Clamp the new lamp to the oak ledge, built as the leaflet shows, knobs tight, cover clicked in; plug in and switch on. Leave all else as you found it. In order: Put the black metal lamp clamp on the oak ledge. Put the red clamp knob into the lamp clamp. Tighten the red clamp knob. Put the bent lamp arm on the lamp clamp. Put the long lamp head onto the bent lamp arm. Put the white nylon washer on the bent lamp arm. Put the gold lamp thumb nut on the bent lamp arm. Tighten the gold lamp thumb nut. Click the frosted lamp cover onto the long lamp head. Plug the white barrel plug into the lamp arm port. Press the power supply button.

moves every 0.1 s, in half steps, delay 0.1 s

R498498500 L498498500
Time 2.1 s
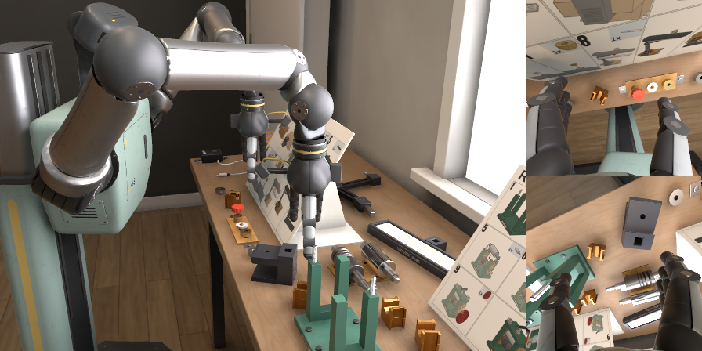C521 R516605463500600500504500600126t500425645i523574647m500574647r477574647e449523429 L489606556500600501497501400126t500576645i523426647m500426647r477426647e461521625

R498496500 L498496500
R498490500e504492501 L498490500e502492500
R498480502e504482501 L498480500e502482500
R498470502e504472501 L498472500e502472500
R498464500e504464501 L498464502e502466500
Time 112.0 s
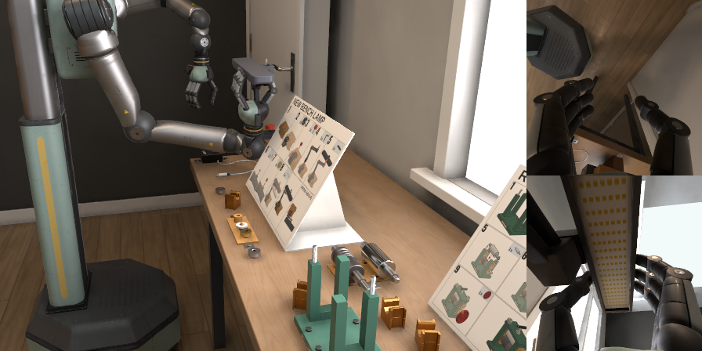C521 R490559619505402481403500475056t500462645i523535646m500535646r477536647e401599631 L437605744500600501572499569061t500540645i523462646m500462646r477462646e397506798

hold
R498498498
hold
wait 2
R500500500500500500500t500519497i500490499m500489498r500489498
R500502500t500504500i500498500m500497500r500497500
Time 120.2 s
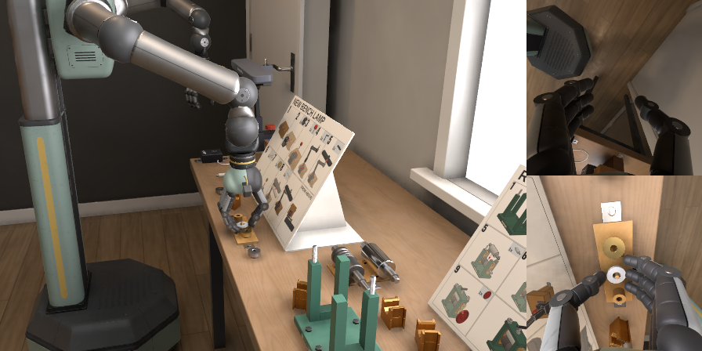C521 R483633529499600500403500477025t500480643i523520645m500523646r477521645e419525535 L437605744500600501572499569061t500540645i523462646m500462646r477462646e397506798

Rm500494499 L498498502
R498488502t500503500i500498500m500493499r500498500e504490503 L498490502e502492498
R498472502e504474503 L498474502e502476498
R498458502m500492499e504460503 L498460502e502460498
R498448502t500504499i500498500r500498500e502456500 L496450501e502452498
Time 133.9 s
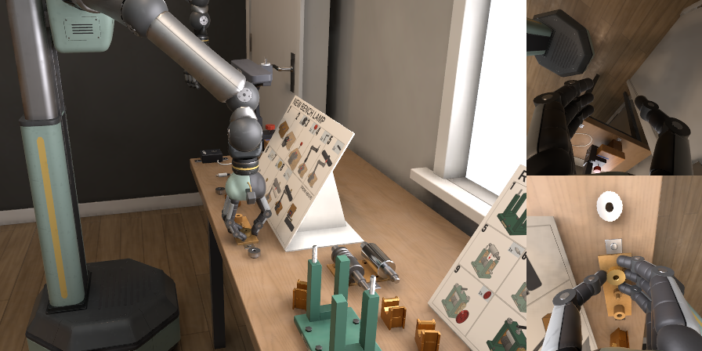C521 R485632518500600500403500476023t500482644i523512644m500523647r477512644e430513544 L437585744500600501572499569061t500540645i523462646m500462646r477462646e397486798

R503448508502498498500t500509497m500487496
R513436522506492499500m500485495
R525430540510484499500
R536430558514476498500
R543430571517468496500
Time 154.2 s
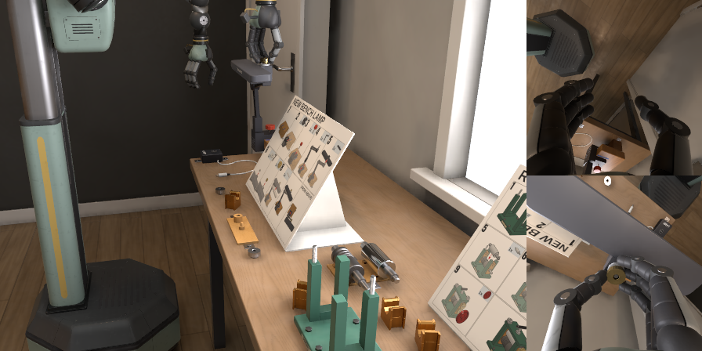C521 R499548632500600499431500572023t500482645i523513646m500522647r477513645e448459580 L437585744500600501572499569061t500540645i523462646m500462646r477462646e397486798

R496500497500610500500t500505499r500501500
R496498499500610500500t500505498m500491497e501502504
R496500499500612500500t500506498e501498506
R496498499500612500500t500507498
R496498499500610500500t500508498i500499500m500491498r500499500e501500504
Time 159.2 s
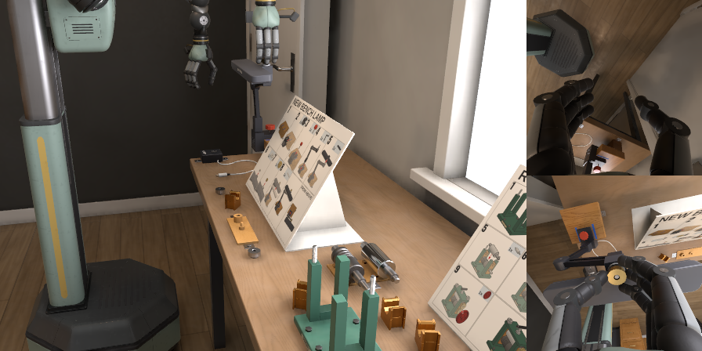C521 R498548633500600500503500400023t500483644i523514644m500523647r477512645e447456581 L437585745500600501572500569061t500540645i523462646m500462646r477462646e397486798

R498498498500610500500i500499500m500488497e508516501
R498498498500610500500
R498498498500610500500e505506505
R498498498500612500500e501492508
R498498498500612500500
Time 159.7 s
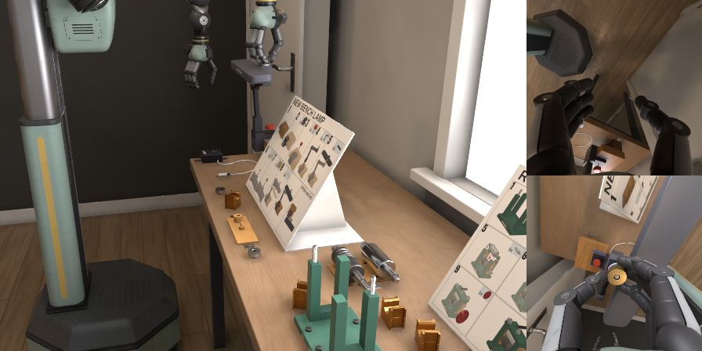C521 R499548633500600500415500448023t500483644i523513644m500523647r477512645e448460580 L437585744500600501572499569061t500540645i523462646m500462646r477462646e397486798

R496498497500612500500e501502504
R496498497500610500500e499496506
R496498497500610500500
R496498499500612500500e501500504
R496498499500612500500e501498506
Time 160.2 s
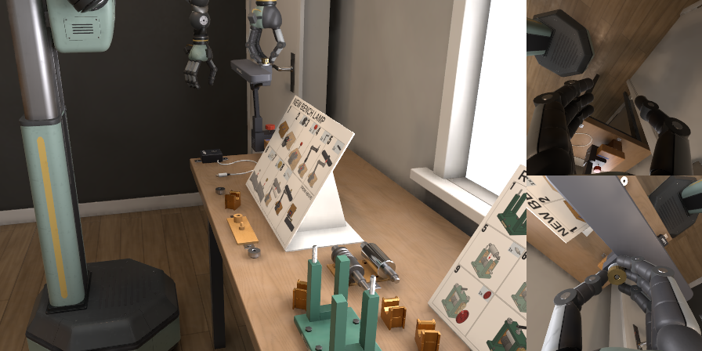C521 R499548632500600500413500549023t500483644i523513644m500523647r477512645e448460580 L437585744500600501572499569061t500540645i523462646m500462646r477462646e397486798

R496498499500610500500e503502505
R496498499500612500500t500509497e501500504
R496498499500610500500
R496498499500612500500e501498506
R496500499500612500500
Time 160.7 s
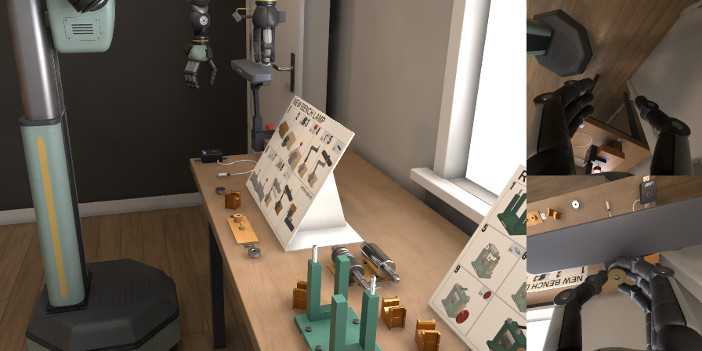C521 R498548632500600500499500600023t500483644i523513644m500523647r477512645e448460580 L437585744500600501572499569061t500540645i523462646m500462646r477462646e397486798

R494498501500612500500t500509497e503500505
R496498501500610500500t500508497e501494508
R496498501500612500500i500501501
R496498501500612500500t500506498i500501500m500491498e503502506
R498500502500610500500t500502499i500500499m500497499e503498508
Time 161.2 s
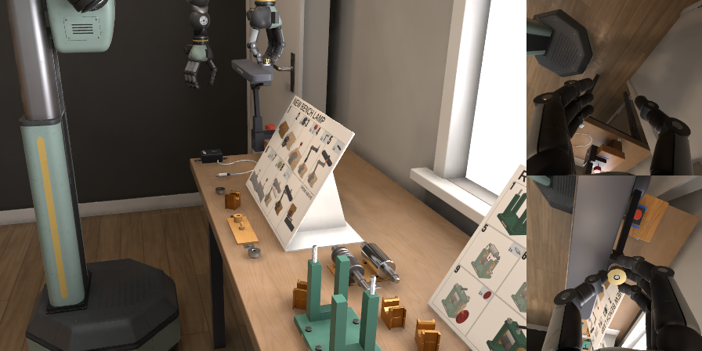C521 R498548632500600500587500550023t500483644i523513645m500523647r477512645e448460579 L437585744500600501572500569061t500540645i523462646m500462646r477462646e397486798

R498498502500596500500t500499500i500500499m500501500
R496498499500518500500r500501500
R498500498500434500500t500499500i500501501m500501500r500502500e498488512
R498498498500396500500t500499500i500502501
R498498498500388500500t500497500i500504501m500503500r500504500
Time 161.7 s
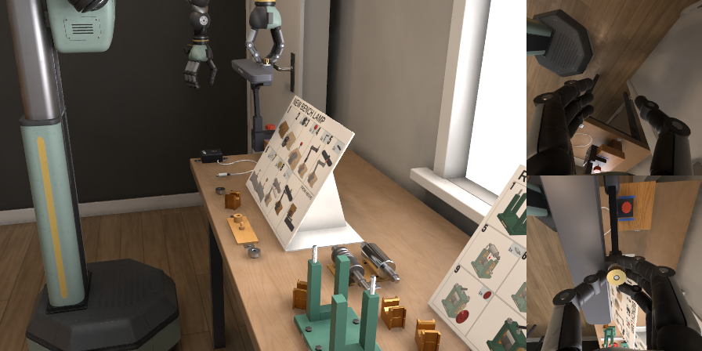C521 R498549632500600500593500536027t500481645i523514644m500525647r477513645e448459580 L437585744500600501572500569061t500540645i523462646m500462646r477462646e397486798

R498498498500390500500t500492500i500508501m500506500r500509501e496482516
R498498498500390500500t500492500i500509501m500504499r500510501
R498498498500390498500i500508501m500501499r500509501
R498498498500388498500t500497500i500505501m500499499r500506501e501498506
R500498498500390500500i500503501m500498500e507508505
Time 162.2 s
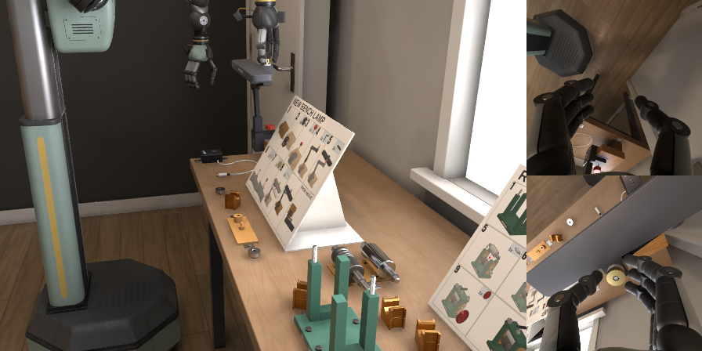C521 R498548632500600500515500599038t500473645i523523646m500529647r477523646e446454582 L437585744500600501572500569061t500540645i523462646m500462646r477462646e397486798

R500500498500388500500m500498500
R500500500500390500500i500501500m500498500e505502509
R498498502500388500500i500501500e505504507
R498498502500388500500
R498498502500388498500e503502505
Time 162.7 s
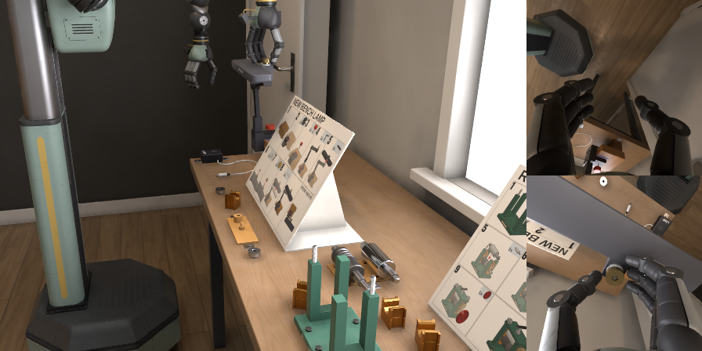C521 R499548632500600500421500561037t500473645i523525647m500527646r477526646e446455582 L437585744500600501572500569061t500540645i523462646m500462646r477462646e397486798

R498498502500390498500
R498500500500390500500e506508503
R498498502500390500500
R498500502500388500500e503504505
R496498501500388498500
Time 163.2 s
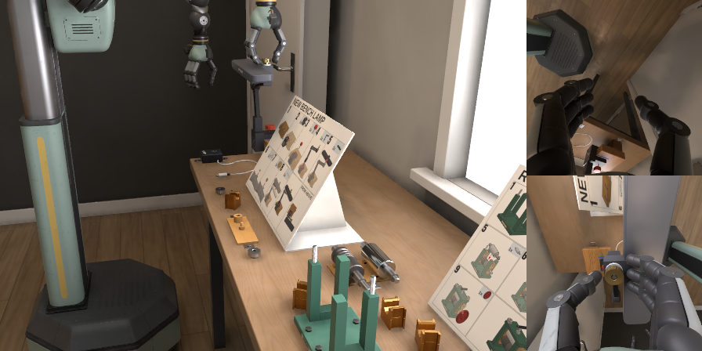C521 R499548633500600500408500462037t500473645i523526647m500526646r477526646e446454582 L437585744500600501572500569061t500540645i523462646m500462646r477462646e397486798

R496498499500390500500e504506501
R496496499500388500500
R496500499500390500500e503504505
R496498499500390500500
R496498499500388500500e501500504
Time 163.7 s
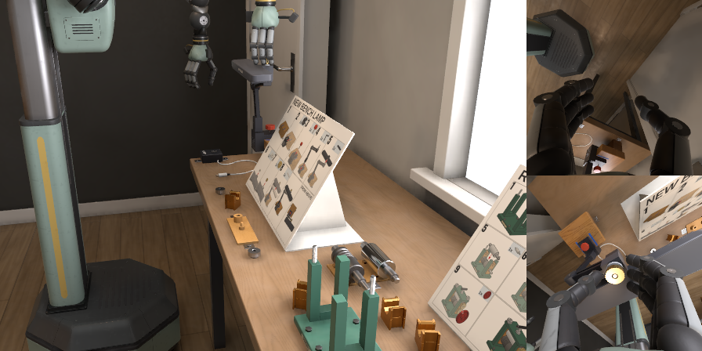C521 R498549633500600500487500401037t500473645i523526647m500526646r477526646e446455582 L437585744500600501572499569061t500540645i523462646m500462646r477462646e397486798

R496498499502390498500e504504501
R494500497502390500500t500501500i500498500m500499500r500499500
R496498497500398500500t500505500i500495500m500495500r500496500
R496498499500406500500m500492500
R496498499500432500500t500505500i500495500m500495500r500496500e493478519
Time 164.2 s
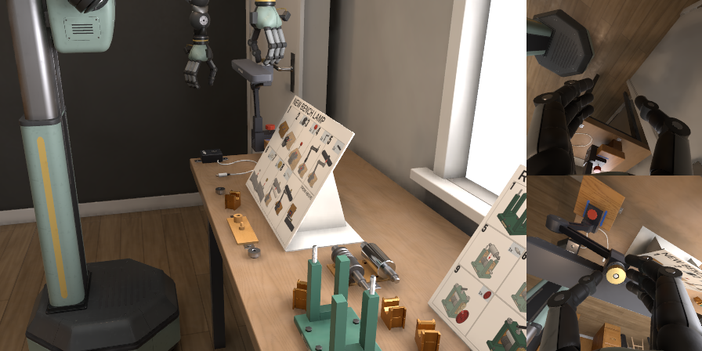C521 R498548633500600500577501437032t500475645i523523647m500524646r477524646e445453583 L437585744500600501572499569061t500540645i523462646m500462646r477462646e397486798

R496498497500468500500t500505500i500495500m500501500r500496500
Rt500505500i500495500r500496500
Ri500497500r500496500
Rt500502499m500497499r500499500
R498500500500526498500t500510496i500495498m500492498r500496499e508516497
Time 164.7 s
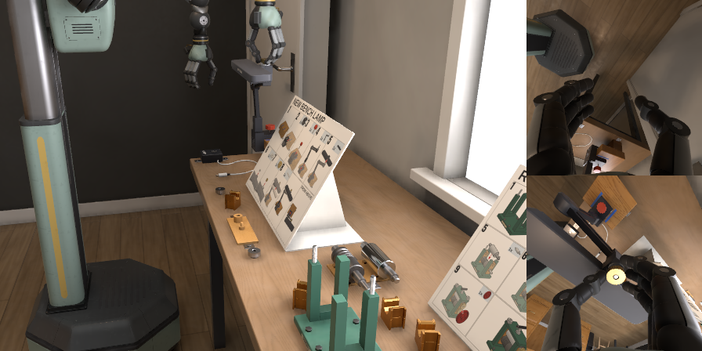C521 R498548633499600500590501456027t500480645i523517647m500524647r477518646e444450585 L437585744500600501572500569061t500540645i523462646m500462646r477462646e397486798

R500500500500568498500t500520491i500490496m500486496r500492497e516530488
R500498500500592500500t500526487i500487495m500483495r500487495
R500498500500598500500m500482495r500490496
R500498498500600500500t500523488i500493497m500479493r500493497
R501496496500600500500t500522489i500496499m500476492r500496499e508514501
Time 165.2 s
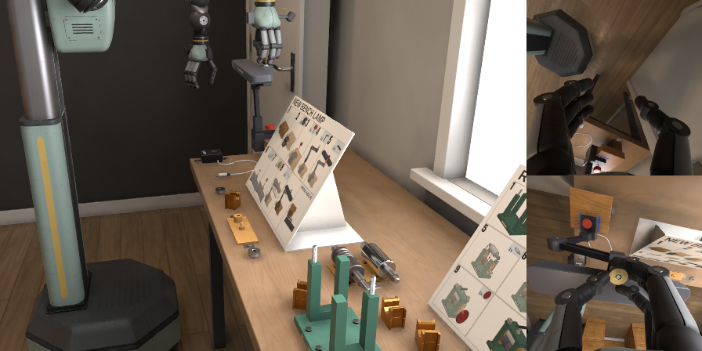C521 R498549633500600500540500408022t500486643i523504642m500525647r477507642e446455582 L437585745500600501572500569061t500540645i523462646m500462646r477462646e397486798

R499496494500600500500
R499496494500602500500
R499498494500602500500t500522489i500499500m500475492e508514499
R499498494502600500500
R497496494502598500500e504506503
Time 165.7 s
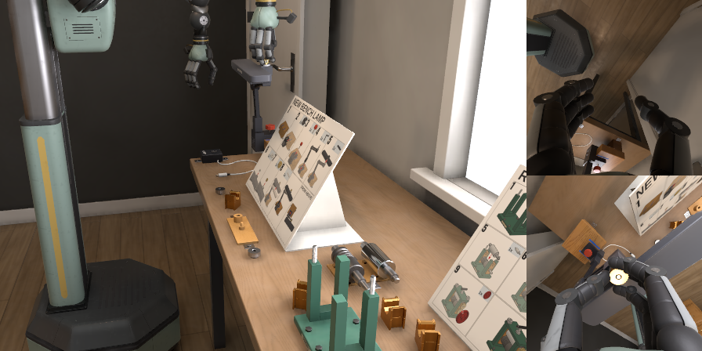C521 R499549633500600500449500414021t500486643i523501641m500525647r477504641e448459580 L437585745500600501572500569061t500540645i523462646m500462646r477462646e397486798

R497498494500600500500
R497498495500600500500e501496508
R497498495500600500500
R494498497500600500500i500499500m500473491r500499500e501498504
R494498497500600500500e501496506
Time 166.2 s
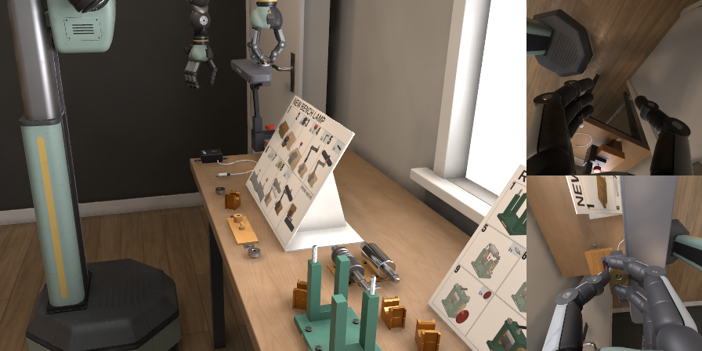C521 R499549632500600500400500491021t500487643i523501641m500525647r477504641e448460580 L437585744500600501572499569061t500540645i523462646m500462646r477462646e397486798

R494498497500600500500
R492498499500600500500e501498504
R494498499500588500500e499494506
R494498501500568500500
R494498501500556500500
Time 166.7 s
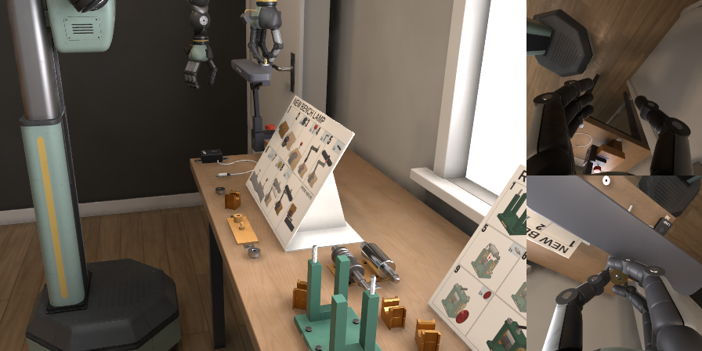C521 R499549632500600500429500571021t500487643i523500641m500525647r477503641e448459580 L437585744500600501572499569061t500540645i523462646m500462646r477462646e397486798

R496498501500554500500e503502505
R496500501500544500500e501492510
R494498501498528500500i500499500m500472490
R494498503498520500500
R495498503500518500500e501498508
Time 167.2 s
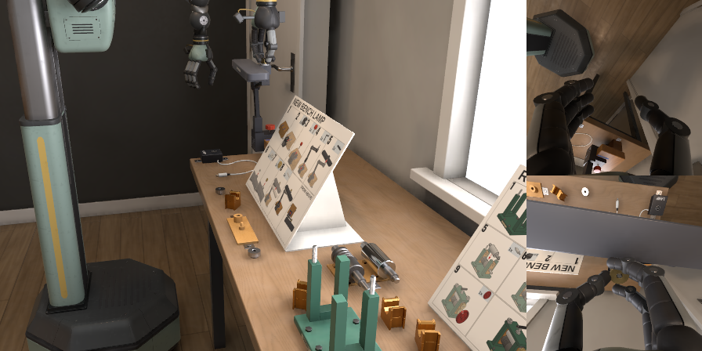C521 R499549632500600500462500592021t500487643i523499641m500526648r477503641e448459580 L437585744500600501572499569061t500540645i523462646m500462646r477462646e397486798

R496498501500518498500t500521490m500470489r500499500
R496498501500518498500
R498498502500492500500
hold
hold
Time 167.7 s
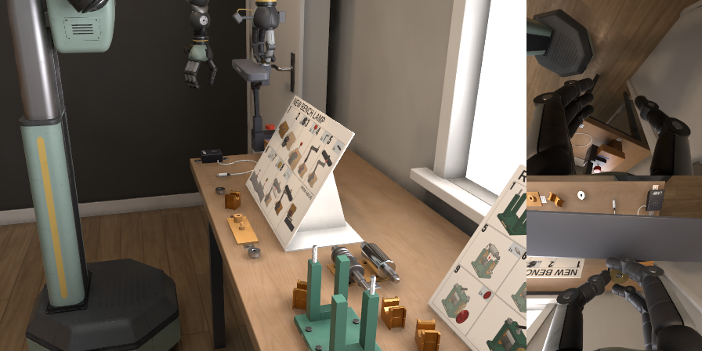C521 R499549631500600500467500594021t500488643i523499641m500526648r477502641e448459580 L437585744500600501572499569061t500540645i523462646m500462646r477462646e397486798

hold
hold
R496498499500500500500
R496498501500504500500
R496500501500520500500
R496500499500536500500
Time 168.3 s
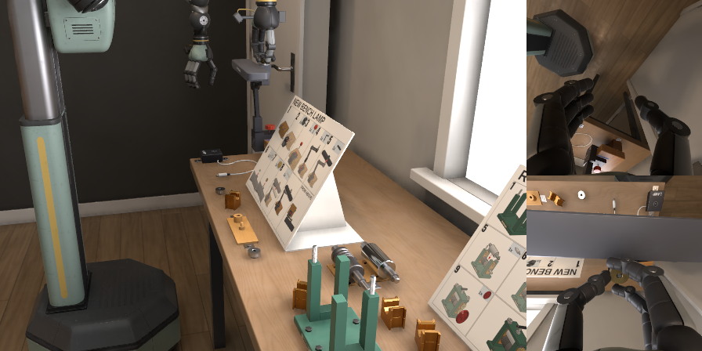C521 R498548632500600500470500595021t500488643i523499641m500526648r477502641e448459580 L437585744500600501572499569061t500540645i523462646m500462646r477462646e397486798

R496498499500544500500
R498498502500544500500
R497498504500544500500e500490512
R495498503498542500500
R496498501498526500500t500520490i500502501m500469488
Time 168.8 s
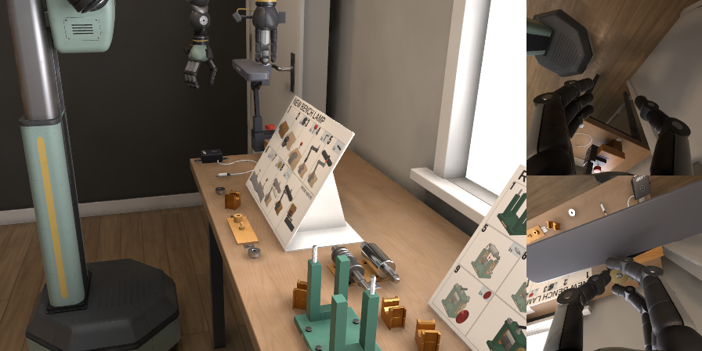C521 R498549631499600501509500600021t500488643i523497640m500526648r477502641e448460579 L437585744500600501572499569061t500540645i523462646m500462646r477462646e397486798

R498500502
Rt500519491i500505503
hold
hold
R498498500500500500500
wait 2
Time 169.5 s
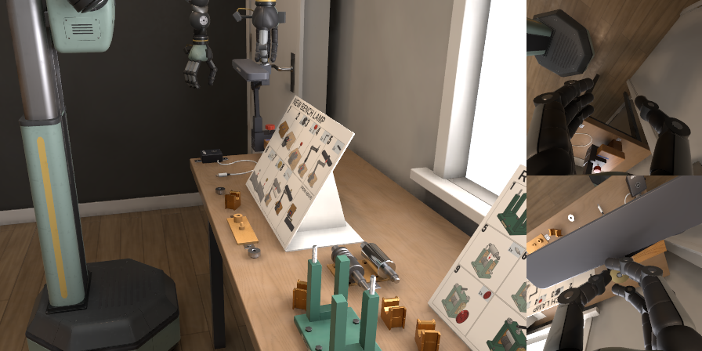C521 R498548631499600500515500599020t500488644i523497640m500526648r477502641e448459579 L437585744500600501572499569061t500540645i523462646m500462646r477462646e397486798

R498498502
R498498500500500500500
hold
Rt500518491m500468487
hold
Rt500516492m500478493r500501500
R498498502t500507497i500502501m500486496r500501500
R497498504500504500500t500499500i500501500m500499500r500501500
Rm500501500
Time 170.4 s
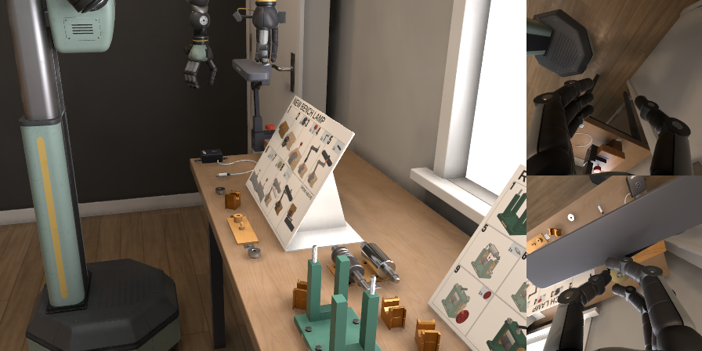C521 R498548631499600501515500599022t500488644i523497640m500527648r477502641e448459579 L437585744500600501572499569061t500540645i523462646m500462646r477462646e397486798

Rr500501500
Rt500500499i500503501m500501500
Rt500499499i500504501m500501499r500502500
Rt500494500i500512503m500504499r500508502
Rt500488501i500526506m500506499r500516504
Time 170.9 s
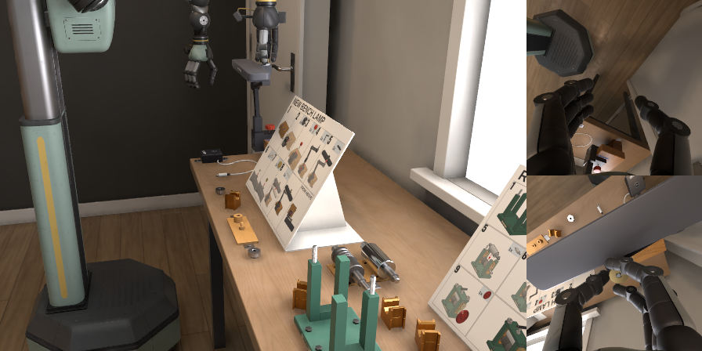C521 R498548631499600501516500599027t500485644i523498639m500528648r477504641e448460579 L437585744500600501572499569061t500540645i523462646m500462646r477462646e397486798

Rt500483501i500528506m500508500r500520505
Rt500481500i500531504m500507500r500519504
Rt500491500i500515502
Rt500498500i500505500m500501499
Ri500498500m500499499r500503500
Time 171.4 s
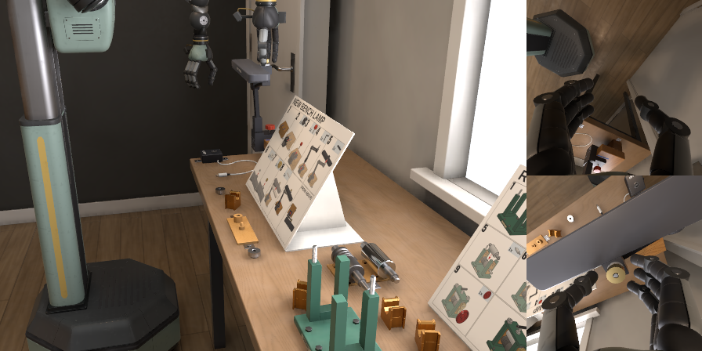C521 R498548632499600501516500599054t500466645i523532646m500537647r477527647e448460579 L437585744500600501572499569061t500540645i523462646m500462646r477462646e397486798

R496496499m500497500r500502500
R496488499m500497500
R498476500500498498500m500497500
R501468496498488498500m500497500
R501464490498476498500m500497500
R504468482501458494500m500497500 L494500499
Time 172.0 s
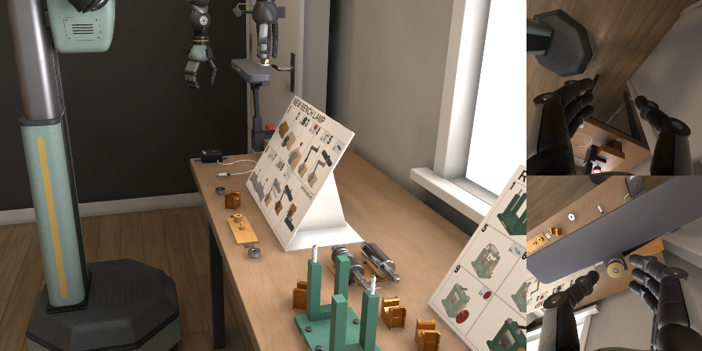C521 R498544631500600500513500599048t500468645i523530646m500534647r477530647e447457579 L437585744500600501572499569061t500540645i523462646m500462646r477462646e397486798

R508476475501438492500t500499500i500502500m500499500r500502500 L490498497
R513484467497422490500t500495500i500505500m500503500r500505500e482482487 L486498496
R515492464495414489500t500492500i500508500m500507500r500508500e480484485 L488498496
R513494465496410487500m500506500e483490479 L488498498
R513496465494408487500e483492477 L488498496
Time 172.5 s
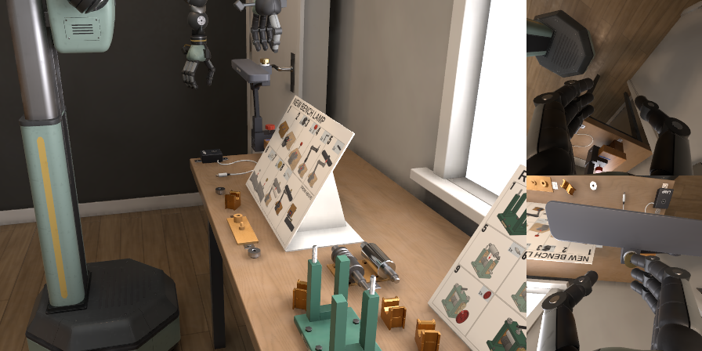C521 R502539624507600501453502588052t500465645i523534646m500534647r477534647e441453575 L435585744500600501572499569061t500540645i523462646m500462646r477462646e396486798

R515496464492408487500e487504474 L486500496
R515500464490408486500e490516470 L486500496
R515500466488408484500e492524467 L486498496
R515502466486408484500e492522469 L488498496
R513504463484410486500e494526469 L490498499
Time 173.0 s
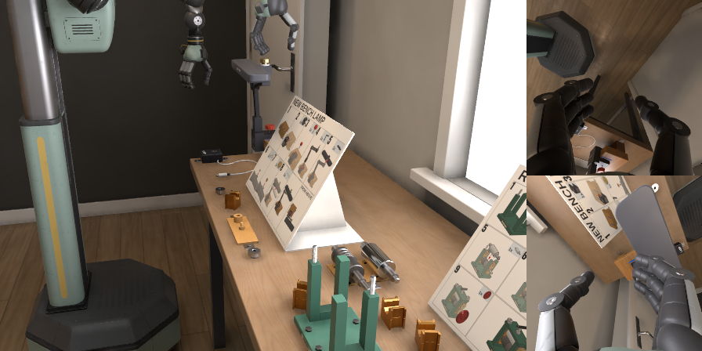C521 R507538615517598504403516520060t500461645i523538646m500538647r477537647e437455565 L432585743500600501572499569061t500540645i523462646m500462646r477462646e395487799

R513506463482410483500e492524469
R515508466480412483500e492528469
R515508466478410483500e490530468
R515510466476410483500e490534468
R515510466474410482500e488530470
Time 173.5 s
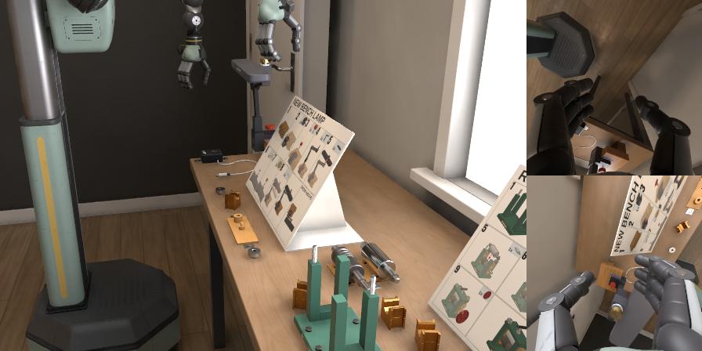C521 R511541605527596506425525438060t500461645i523538646m500538647r477537647e433462556 L431585743500600501572500569061t500540645i523462646m500462646r477462646e395486799

R515512466472412482500e488534470
R513512465472414482500e488540470
R508508475482440487500e493532479
R501502490493474493500
L498500500
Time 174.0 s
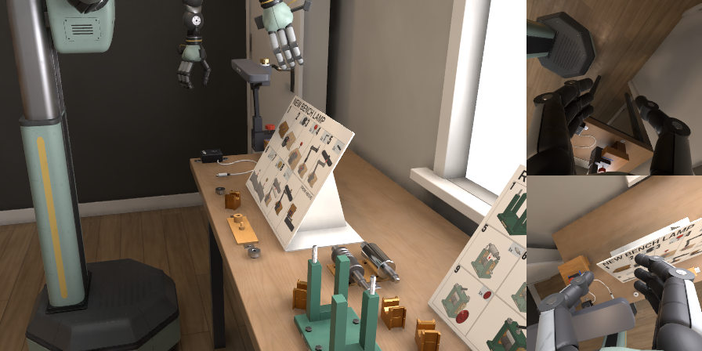C521 R516544596536593509493512401060t500461645i523538646m500538647r477538647e430472547 L431585743500600501572499569061t500540645i523462646m500462646r477462646e394487799

R498498502
R498496502
hold
hold
hold
R496498501
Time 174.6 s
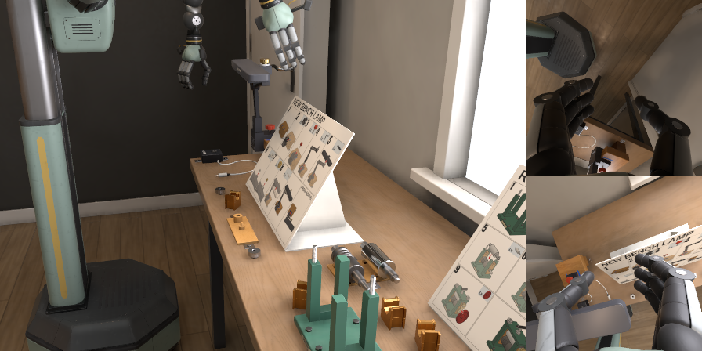C521 R516544596537593509496512401060t500461645i523538646m500538647r477538647e429472547 L431585743500600501572500569061t500540645i523462646m500462646r477462646e395487799

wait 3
B500498500
B500494500
B500489500
B499484500
B499479500
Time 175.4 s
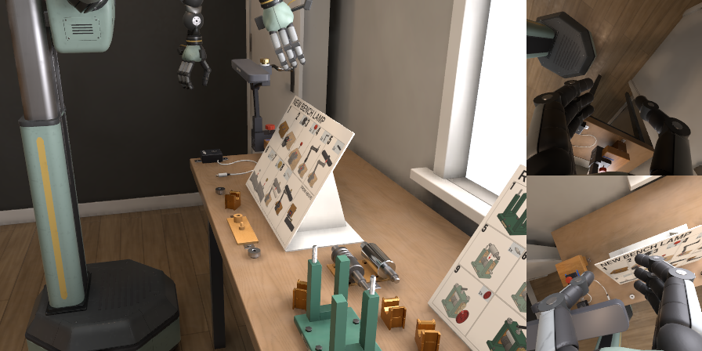C521 R516544594537593509496511401060t500461645i523538646m500538647r477538647e430472544 L432586741500600500572500569061t500540645i523462646m500462646r477462646e395487797

R497500495500500500500 B499474500
B499469500
B499465500
B499461500
B499456500
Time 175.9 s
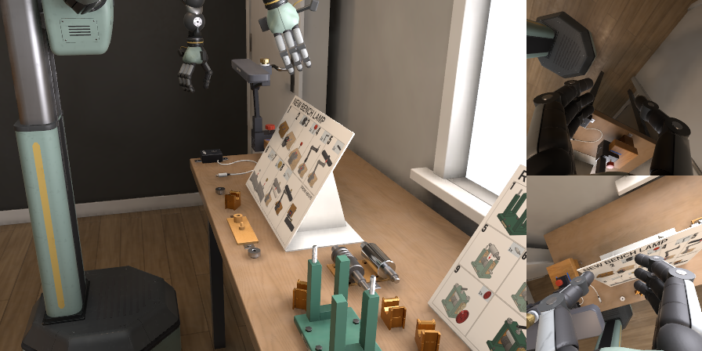C521 R519544579537593509496511401060t500461645i523538646m500538647r477538647e433472530 L435586726500600500572500569061t500540645i523462646m500462646r477462646e398487782

B499452500
B498448500
B498445500
R498498498 B498442500
R498498498 B498440500
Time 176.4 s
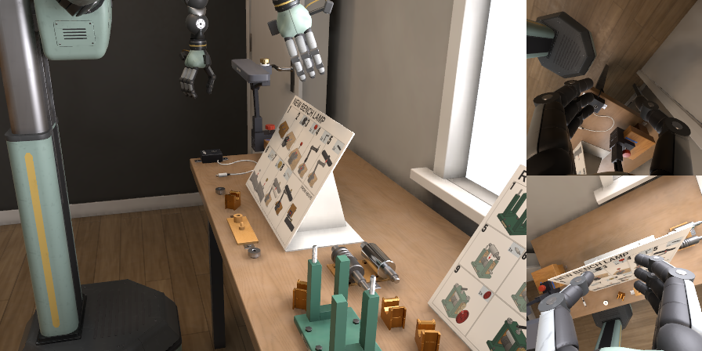C521 R525544553537593509496511401060t500461645i523538646m500538647r477538647e438472503 L440586699500600500572500569061t500540645i523462646m500462646r477462646e404487755

B498437500
B498434500
B498433500
B498432500
B498432500
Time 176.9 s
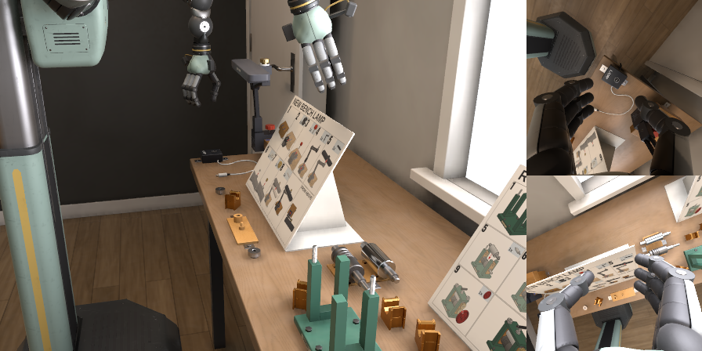C521 R532544518537593509496511401060t500461645i523538646m500538647r477538647e445472468 L447586665500600501572500569061t500540645i523462646m500462646r477462646e411487721

B498430500
B498430500
B497429500
B497430500
B498430500
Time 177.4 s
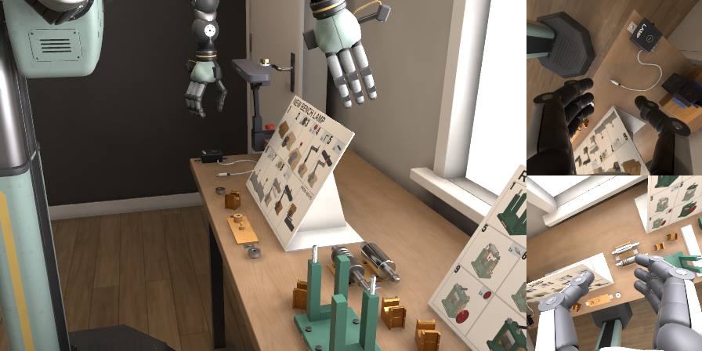C521 R539544481537593509496511401060t500461645i523538646m500538647r477538647e453472431 L455586627500600501572500569061t500540645i523462646m500462646r477462646e418487683

B498432499
B498433500
B498436500
B498438500
B498442500
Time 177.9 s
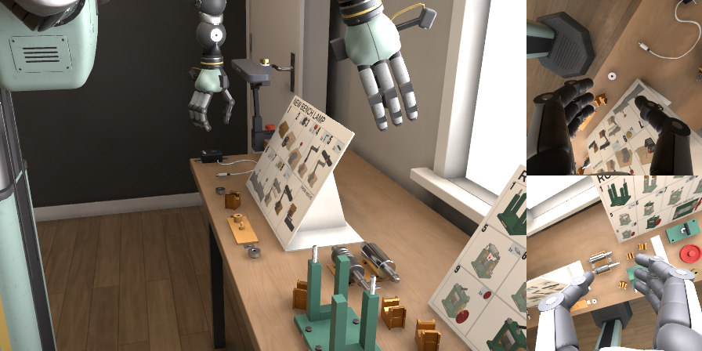C521 R547544444537593509496511401060t500461645i523538646m500538647r477538647e460472395 L462585590500600501572499569061t500540645i523462646m500462646r477462646e426487647

B498445500
B499448500
B499451500
B499455500
B498459500
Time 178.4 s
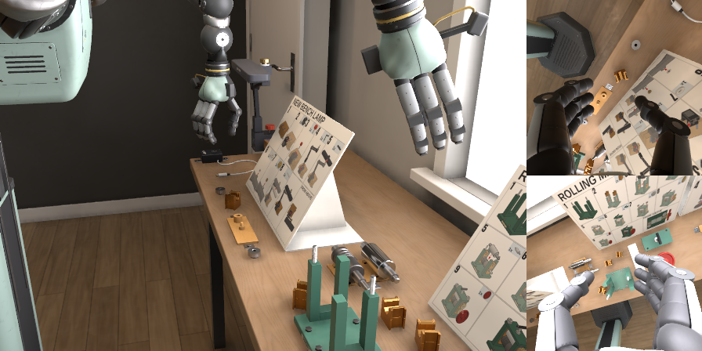C521 R553544414537593509496511401060t500461645i523538646m500538647r477538647e466472365 L468585561500600501572499569061t500540645i523462646m500462646r477462646e432487617

B499463500
B499468500
B499472500
B499478500
B500483500
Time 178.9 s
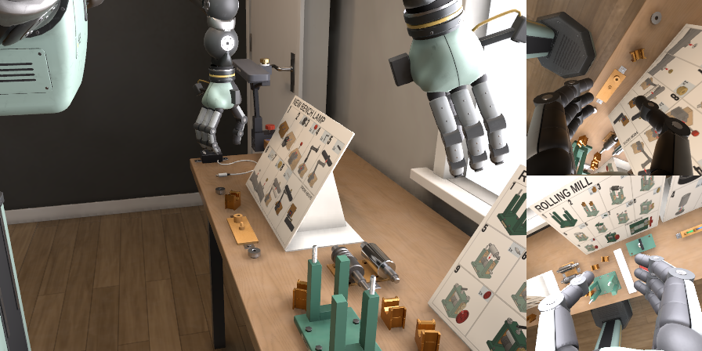C521 R557544395537593509496512401060t500461645i523538646m500538647r477538647e470472346 L472585542500600501572499569061t500540645i523462646m500462646r477462646e435487598

B500488500
B500493500
hold
hold
R494540511495490509500t500501500m500499500r500499500
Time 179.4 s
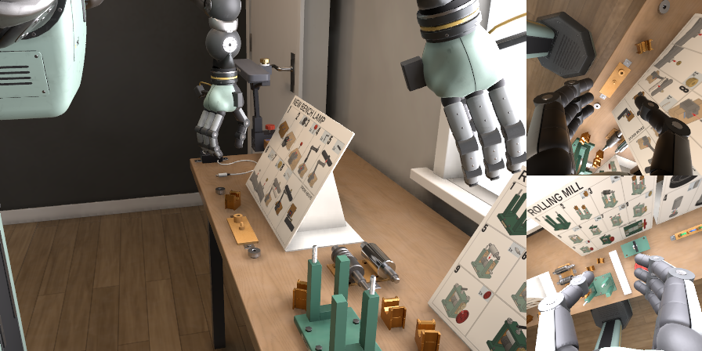C521 R558544390537593509496511401060t500461645i523538646m500538647r477538647e471472340 L473585536500600501572499569061t500540645i523462646m500462646r477462646e437487593

R491582521491482521500t500502500i500499500
R493598523488480527500t500507499i500497500m500497499r500497499
R494598525489478525500t500501500i500500501m500499500r500499500e563526557
R491598525491478525500i500499500
R489596523491480523500
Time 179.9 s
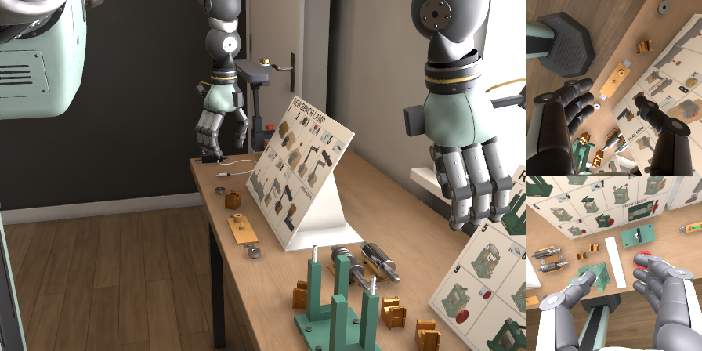C521 R556564395518598505509504400054t500464644i523536646m500536646r477536646e483475351 L474586536500600501572500569061t500540645i523462646m500462646r477462646e437486593

R491592519491482519500i500499500
R492590515494486515500
R494590511497490510500
R495580503497496504500
R496546499
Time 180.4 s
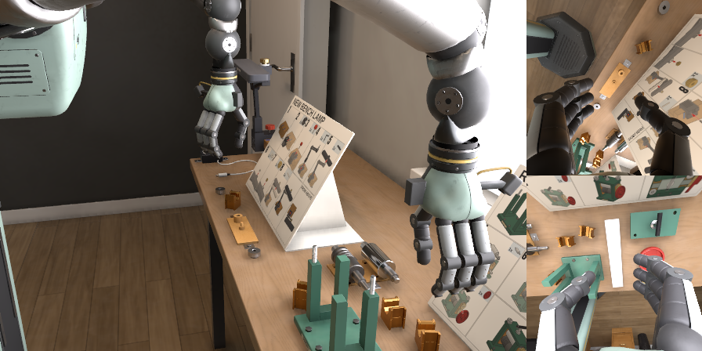C521 R554591399500600500524500403057t500462645i523536647m500536647r477536647e495486366 L473586537500600501572500569061t500540645i523462646m500462646r477462646e437486593

hold
hold
hold
hold
hold
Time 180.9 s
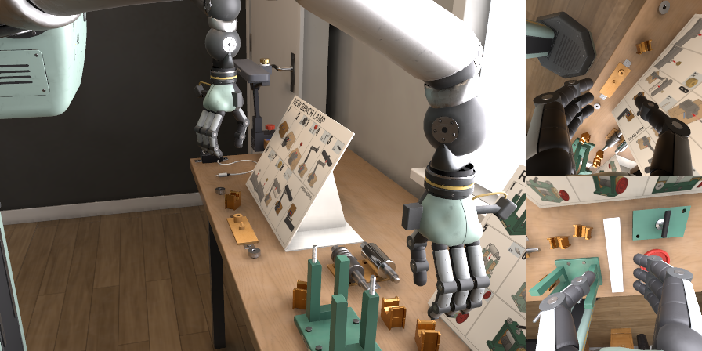C521 R554597399500600500524500403057t500462645i523536647m500536647r477536647e496489367 L473585536500600501572499569061t500540645i523462646m500462646r477462646e437486593

R500500500
hold
R498498500
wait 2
R498502500 L498502500
R498512500e503512508 L498514500e502516498
